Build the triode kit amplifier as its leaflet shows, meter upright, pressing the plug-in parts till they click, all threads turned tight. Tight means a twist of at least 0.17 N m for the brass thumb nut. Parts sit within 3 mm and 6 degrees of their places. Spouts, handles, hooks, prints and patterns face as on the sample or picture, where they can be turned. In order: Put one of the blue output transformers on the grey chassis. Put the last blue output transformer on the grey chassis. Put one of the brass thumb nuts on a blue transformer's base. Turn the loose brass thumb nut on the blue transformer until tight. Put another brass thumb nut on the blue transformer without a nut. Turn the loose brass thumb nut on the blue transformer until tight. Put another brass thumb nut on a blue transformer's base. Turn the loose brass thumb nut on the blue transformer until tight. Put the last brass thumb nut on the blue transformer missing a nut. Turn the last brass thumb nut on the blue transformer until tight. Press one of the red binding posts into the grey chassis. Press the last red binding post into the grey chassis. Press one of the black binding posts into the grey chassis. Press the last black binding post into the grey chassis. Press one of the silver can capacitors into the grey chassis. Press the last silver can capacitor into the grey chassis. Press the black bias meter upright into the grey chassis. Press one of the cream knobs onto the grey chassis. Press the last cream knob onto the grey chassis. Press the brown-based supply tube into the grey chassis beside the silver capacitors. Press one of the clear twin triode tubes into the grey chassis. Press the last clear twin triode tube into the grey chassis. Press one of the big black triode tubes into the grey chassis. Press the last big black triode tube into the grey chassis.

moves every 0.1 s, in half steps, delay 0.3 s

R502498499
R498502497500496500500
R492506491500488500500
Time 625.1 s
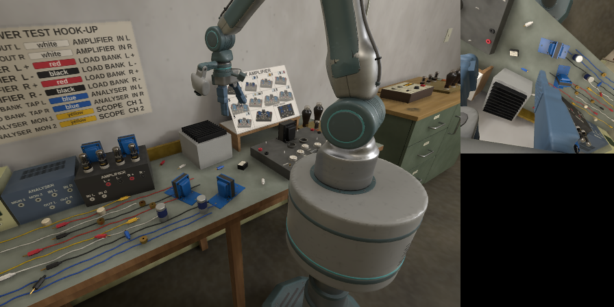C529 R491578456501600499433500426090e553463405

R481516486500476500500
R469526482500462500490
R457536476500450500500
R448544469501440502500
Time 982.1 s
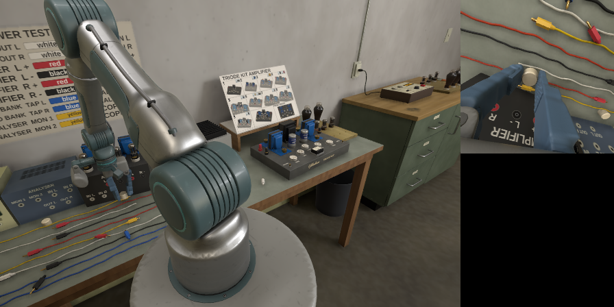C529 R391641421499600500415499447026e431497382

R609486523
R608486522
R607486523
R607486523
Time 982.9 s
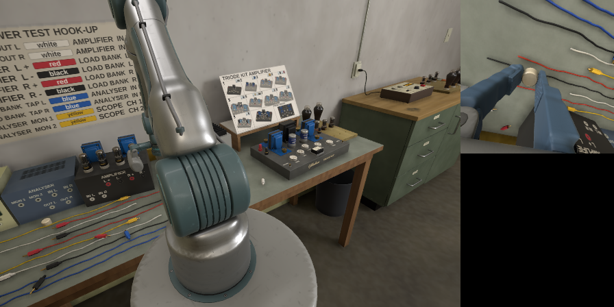C529 R434636431499600500415499447026e455488389

R609484523
R608484522
R607486523
R607486523
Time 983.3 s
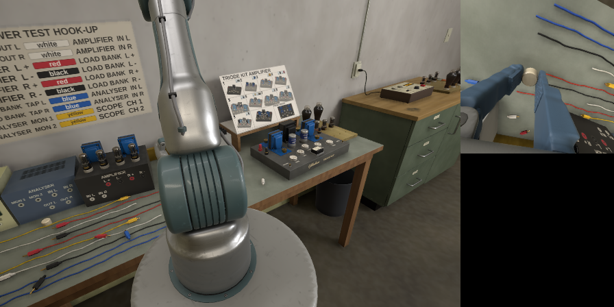C529 R457633437499600500415499447026e469486391

R607484523
R607484523
R607486523501500497500
R607486523
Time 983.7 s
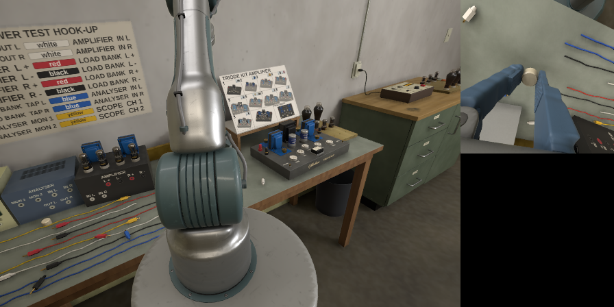C529 R480630442499600500415499447026e483485392

R607486523
R608486524
R608486522
R608488522
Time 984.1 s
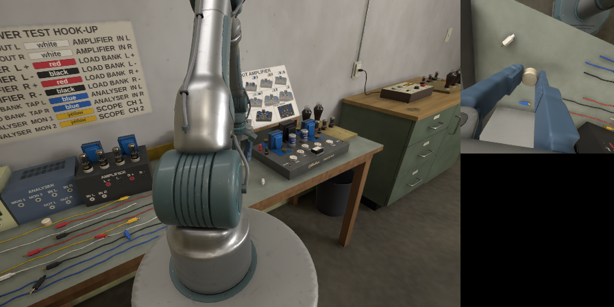C529 R502628447499600500415499447026e495486392

R607494523
R604498522
R592504518
R578510516
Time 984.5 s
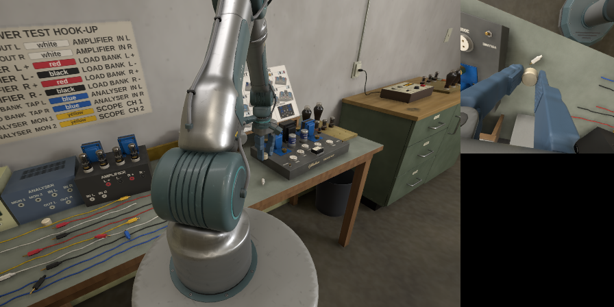C529 R525625453499600500415499447026e507490393

R557520510
R538528506
R517530501
R504524499
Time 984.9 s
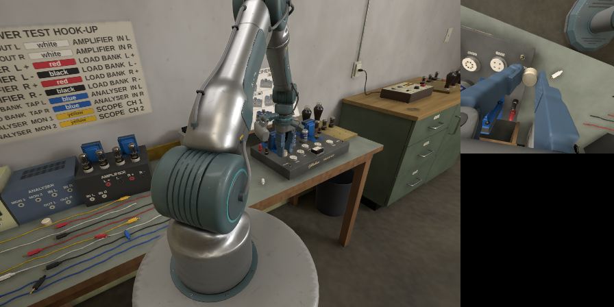C529 R545627458499600500415499447026e518496395

R499514498
hold
hold
hold
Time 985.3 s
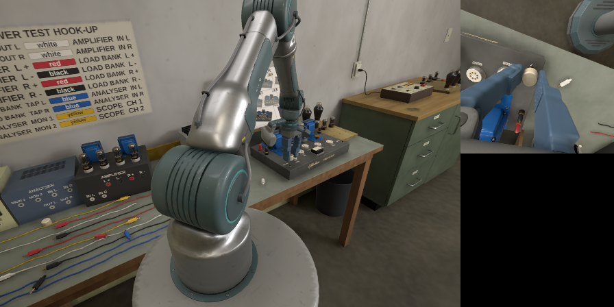C529 R550633459500600500415500447026e522502398

hold
hold
R498496497
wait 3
R501504494
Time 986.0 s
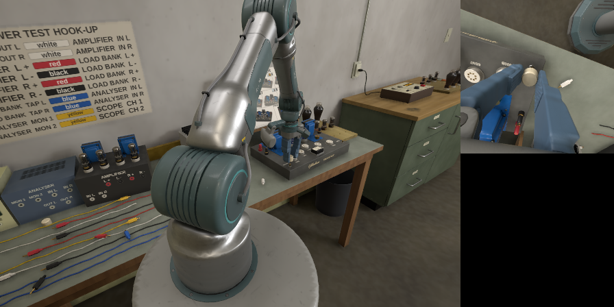C529 R550634459500600500415500447026e522502398

R503512493
R503514493
R501510494
R501504494
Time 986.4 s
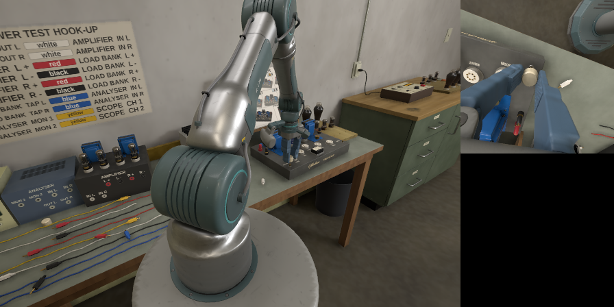C529 R550635459500600500415500447026e522502398

R501502497
hold
hold
hold
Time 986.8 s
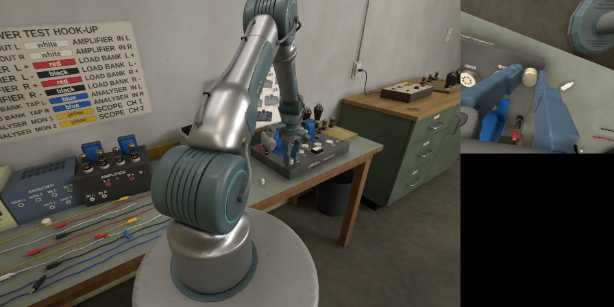C529 R551637458500600500415500447026e522503399

R502498499
R502500499
R502502499
R501502497
R501504497
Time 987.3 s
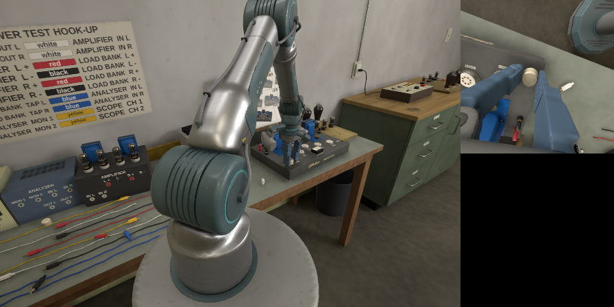C529 R551638458500600500415500447026e523504399

R499506498
hold
hold
hold
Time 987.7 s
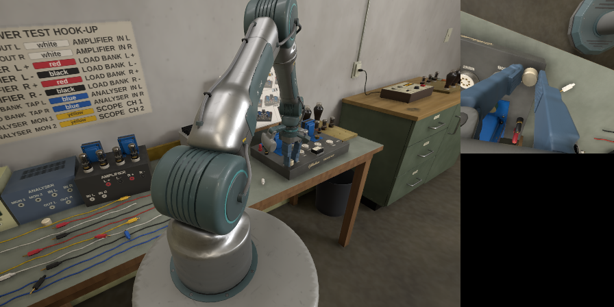C529 R551639459500600500415500447026e523505400

R501504497
R501510497
R501516497
R499520498
R499528498
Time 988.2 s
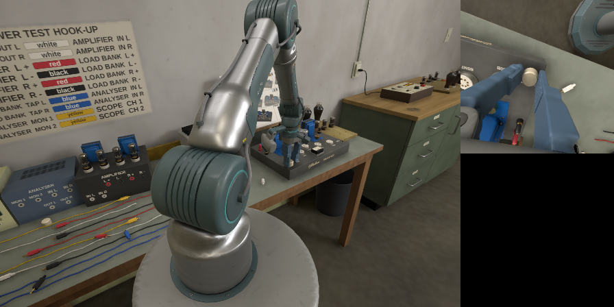C529 R551640459500600500415500447026e523505400

R499534498
R499534498498500501500
hold
hold
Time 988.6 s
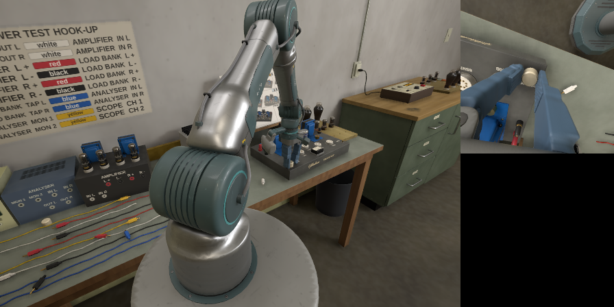C529 R551641459501600501415501447026e523507401

R498518497
R499506496
R499500496
R499496496
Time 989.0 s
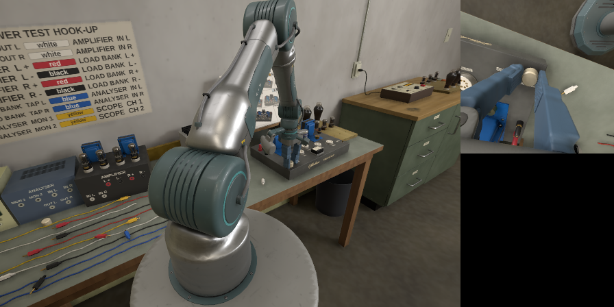C529 R551641459502600501415502447026e523507401

R499494496
hold
hold
hold
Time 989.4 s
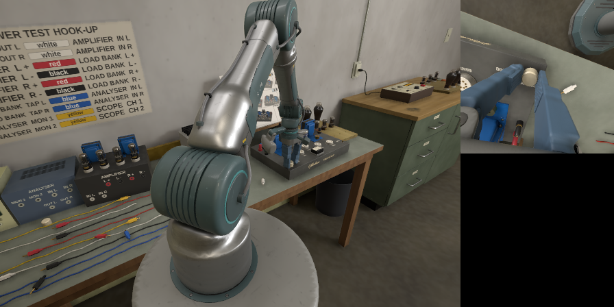C529 R551641459500600500415500447026e523506400

R499492498
R499488498
R499480498
R501478497
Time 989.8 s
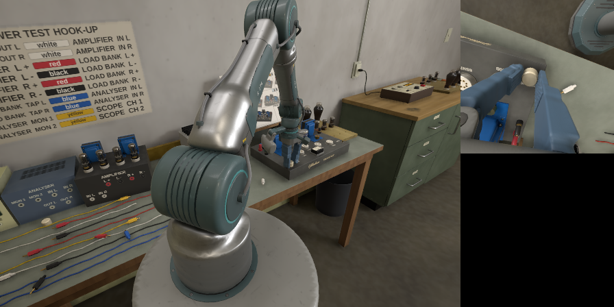C529 R551640458500600500415500447026e523506400

R501482497
R501490497
R501498497
hold
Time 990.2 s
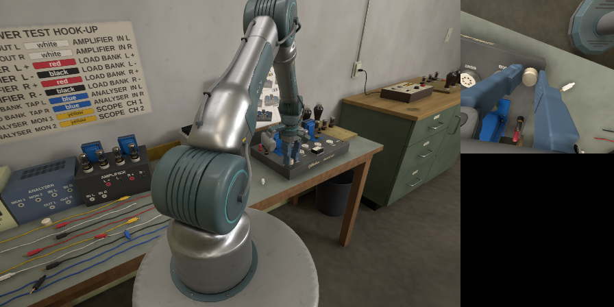C529 R551637459500600500415500447026e522503399

R499500498
hold
hold
hold
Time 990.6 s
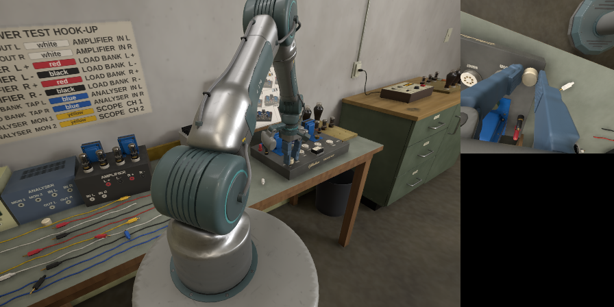C529 R551637459500600500415500447026e522503399

R501498497
R499500496
hold
R501500497
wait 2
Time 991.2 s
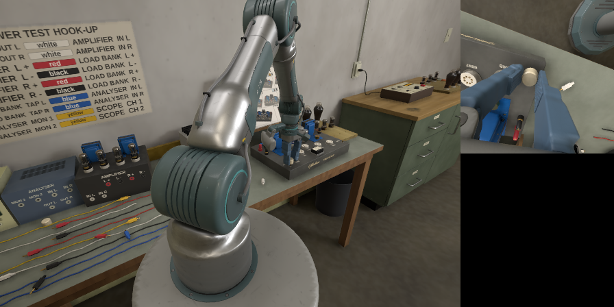C529 R551637458500600500415500447026e522504399

hold
R501500497
R501504497500502500500
R501508497
R501508497
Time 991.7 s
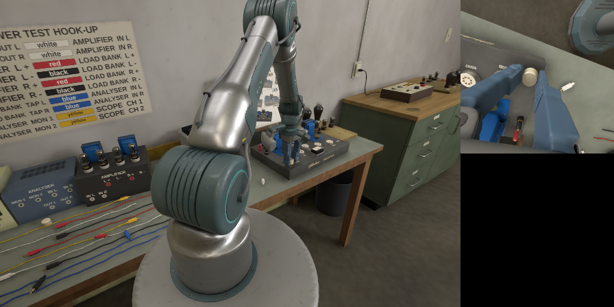C529 R551637459500600500415500447026e522504399

hold
hold
hold
R501504497
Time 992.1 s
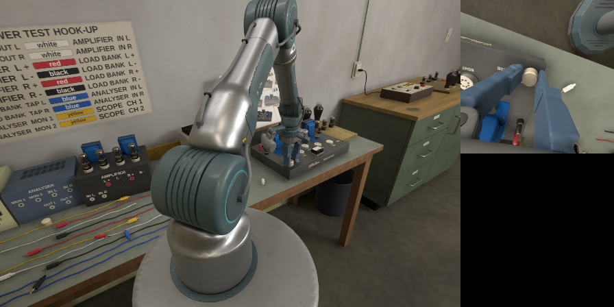C529 R551639459500600500415500448026e523505400

R499510498
R499516498
R499520498
R499530496
R499536496
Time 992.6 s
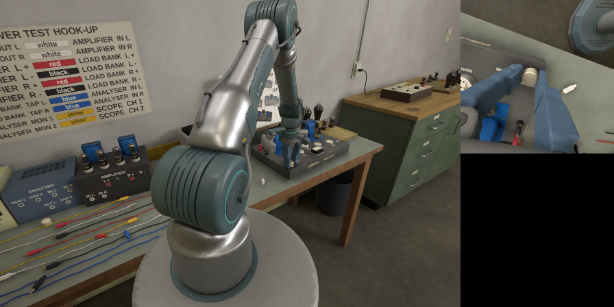C529 R551641458500600500415500448026e523506400

R499538496
hold
hold
R499520496
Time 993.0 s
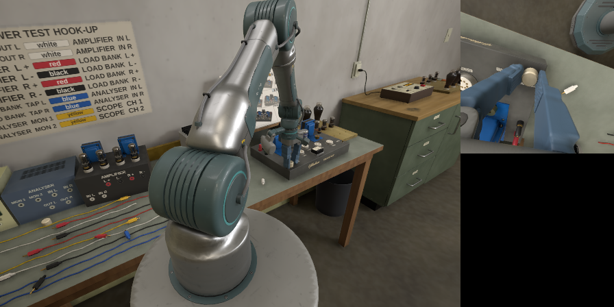C529 R551641459502600501415502448026e523507401

R499506496
R499500496
R499496496
hold
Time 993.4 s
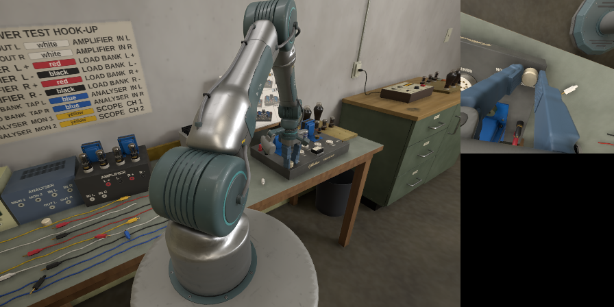C529 R551641459500600501415501448026e523506400

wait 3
R499494496
hold
hold
R499494496500500500511
hold
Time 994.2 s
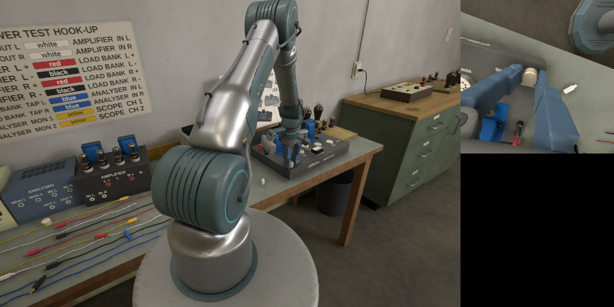C529 R551641459500600500415500448026e523506400

hold
hold
R498492497
R497476495
R488460493
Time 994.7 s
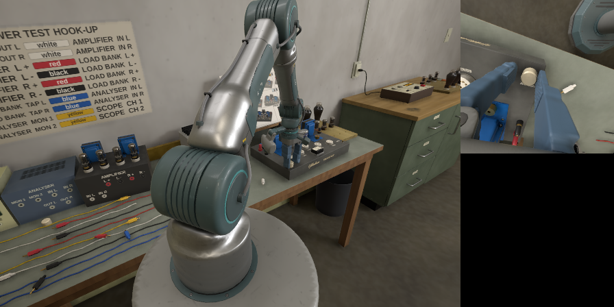C529 R551640458500600500415500448037e523506400

R474450491500498500500
R448452487
R419464479500498500500
R400476476500496500500
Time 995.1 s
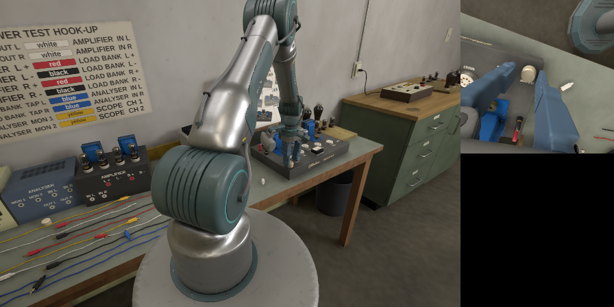C529 R550636458500600500415500448037e522502398

R394486474500496500500
R393492473500496500500
R393496473499496503500
R393498473499496503500
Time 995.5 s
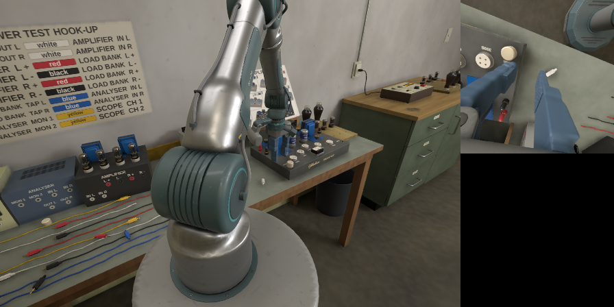C529 R534629454500600500416501446037e512493394

R393500473
R390502472499496503506
R391502474
R393502473501496502500
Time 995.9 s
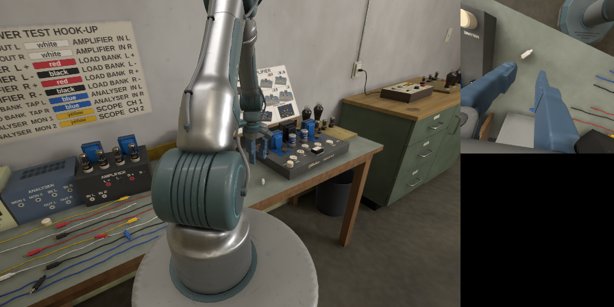C529 R511628449501600500417501444037e500487392

R393502473
R393500473498496501500
R391500474498496501500
R391502474499496503500
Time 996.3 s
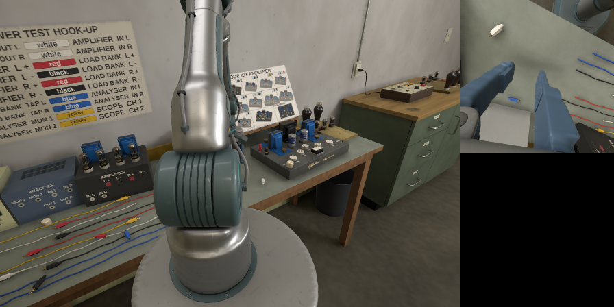C529 R488629443501600500419501442043e487485391

R392502471
R393502473499496503500
R391500474
R391500474501496502500
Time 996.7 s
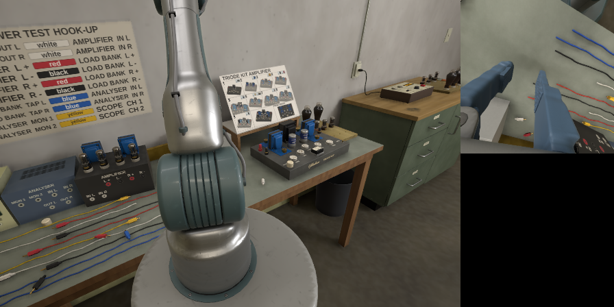C529 R462630437501600500421501439043e470484388

R391502474
R391502474499496503500
R391502474
R393502473499496503500
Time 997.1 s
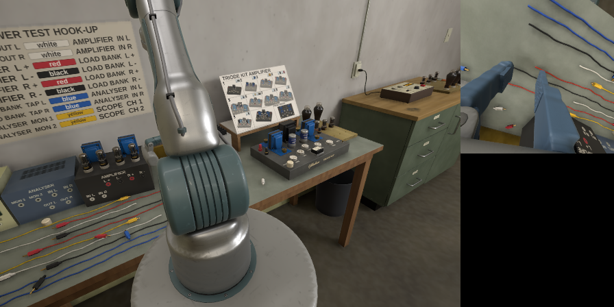C529 R439631431501600500422501437043e457485385

R391500474
R391500474501496502500
R391502474
R393502473498496501500
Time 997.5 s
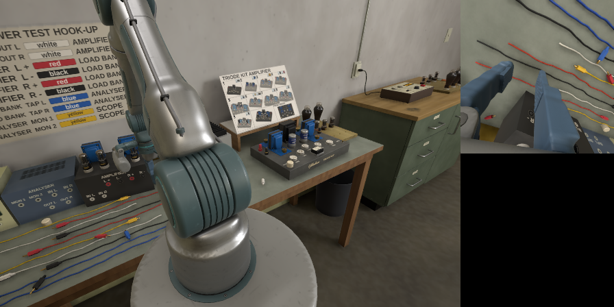C529 R419632427501600500424501436043e447487383

R393502473
R392500476499496503500
R394500474
R394502474499496503500
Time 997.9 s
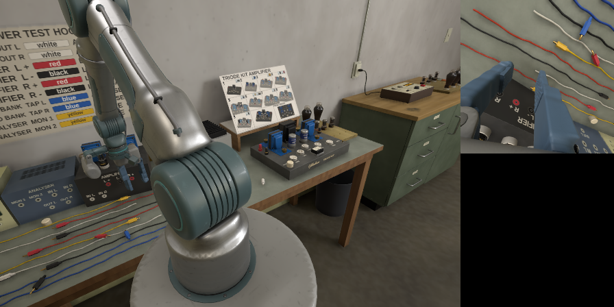C529 R395632421501600500425501434043e434492379

R393502473501496502500
R394502474501496502500
R394502474499496503500
R394502474499496503500
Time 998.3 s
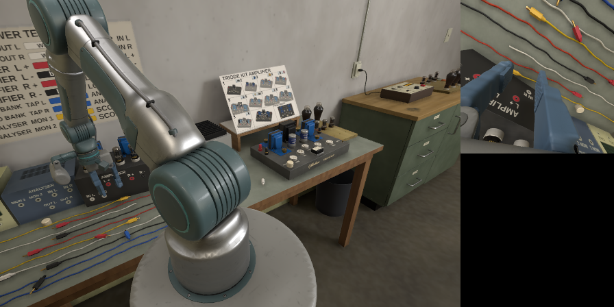C529 R372633416501600500427500432043e423499375

R396504473
R397508475501496502500
R398512477
R405516477499496503500
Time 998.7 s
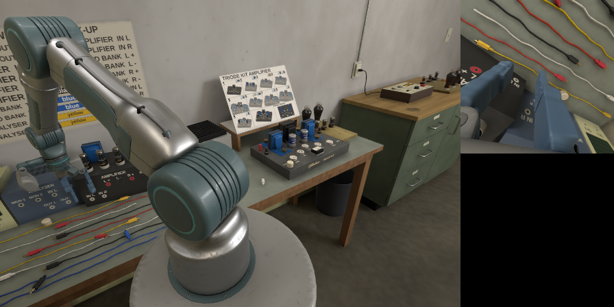C529 R346634409501600500429501430043e408512370

R417522481
R438528486
R459536489
R479536494501498502500
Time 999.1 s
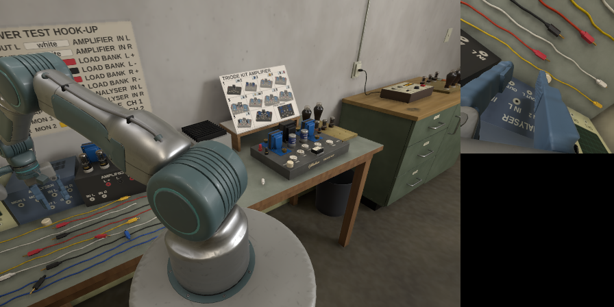C529 R326637405501600500431501428043e400525367

R494530499
R500520500
hold
hold
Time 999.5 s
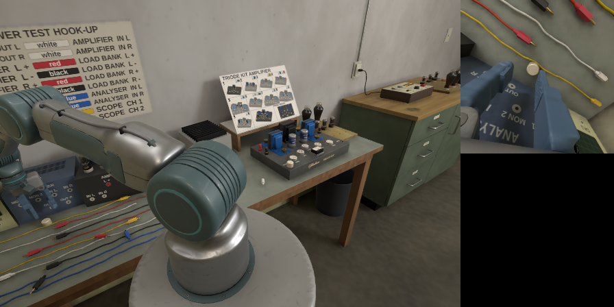C529 R316646402501600500432501427043e394541366

hold
hold
hold
hold
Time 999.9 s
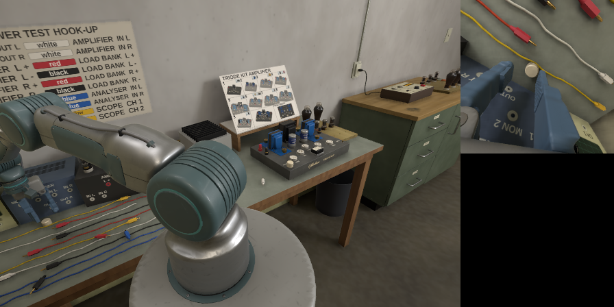C529 R316648402500600501432501427043e394542366

R507498503
R508498504
R507496503
hold
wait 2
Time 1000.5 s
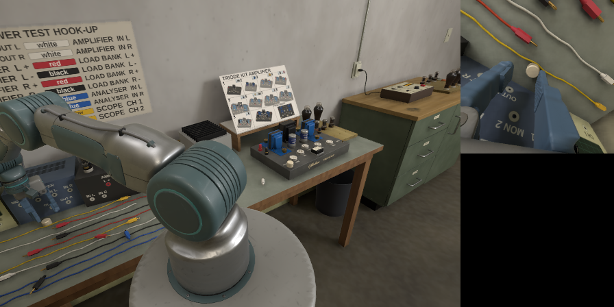C529 R316648403500600501432501427043e394542366

R499498496
R496502491
R495510489
R497520492
R501526497
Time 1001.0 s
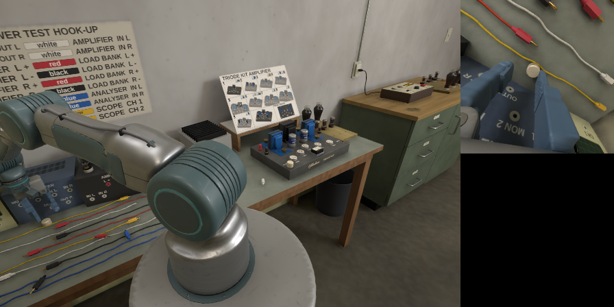C529 R316648402500600501432501427043e394542366

R504526499
R507518503
R509510503
R508502504
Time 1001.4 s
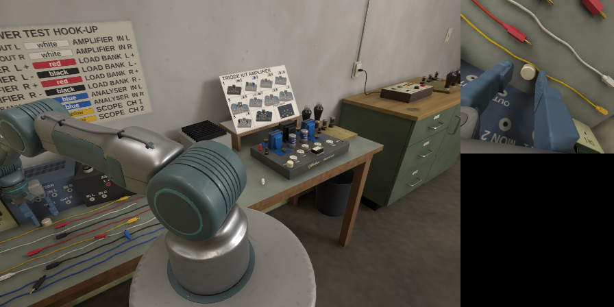C529 R315652401500600501432501427043e393546366

hold
hold
R503496498498500501496
R504498499
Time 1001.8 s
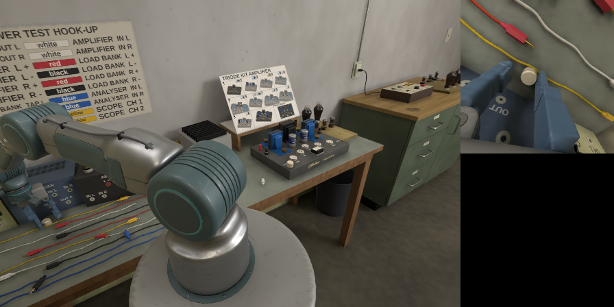C529 R315655402500600501432501427043e393548366

R506498501500500500500
hold
R502496499
R502496499500500500461
